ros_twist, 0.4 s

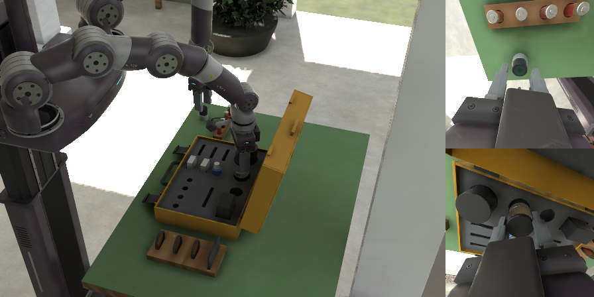R 485 120 102, 0 0 -100, 46 -89 0, 45. L 272 418 62, 0 0 -100, -30 -95 0, 42. Base. Camera 773 -1083 1177, -21 74 -64, 96 28 0

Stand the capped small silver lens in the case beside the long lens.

right_twist: {linear: {x: 0.002, y: 0.003, z: -0.059}, angular: {x: -0.01, y: 0.00, z: 0.00}}
right_gripper: {position: 0.039}
left_twist: {linear: {x: 0.000, y: -0.001, z: -0.044}, angular: {x: 0.00, y: 0.00, z: 0.00}}
left_gripper: {position: 0.042}
cmd_vel: {linear: {x: 0.000, y: 0.000}, angular: {z: 0.000}}
